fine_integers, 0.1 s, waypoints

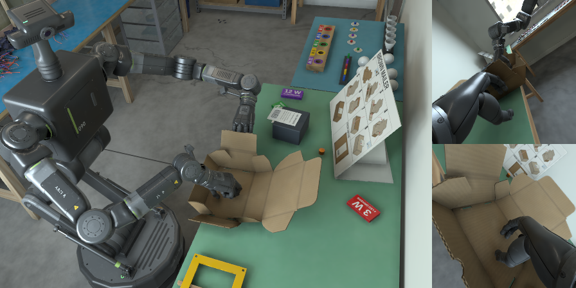R 555 -6 817, 1 1 -100, 85 53 1, 37, tips 17 23 124, 24 77 126, 6 75 125, -10 40 66, -21 39 60. L 536 215 855, 4 -42 -90, -8 90 -43, 45, tips 14 -17 124, 24 -77 126, 6 -77 125, -10 -40 66, -22 -39 59. Base. Camera 873 -703 1825, -30 64 -70, 94 34 -9
55485,-592,81715,15286,27393,178,3736,1662,2346,12364,2399,7675,12552,607,7489,12525,-968,3986,6605,-2110,3889,5965,53600,21461,85538,-1344,30419,-6804,4487,1450,-1666,12402,2395,-7655,12555,631,-7652,12509,-980,-3989,6620,-2159,-3942,5935,0,0,0

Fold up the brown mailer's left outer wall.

55089,-965,80379,15307,27431,-75,5066,1317,1011,12455,2331,7697,12563,617,7488,12550,-971,3990,6622,-2083,3890,5966,53929,18919,85660,-2069,30287,-6743,4494,1467,-1670,12406,2392,-7659,12553,628,-7660,12506,-986,-4007,6616,-2125,-3953,5995,-2,18,4
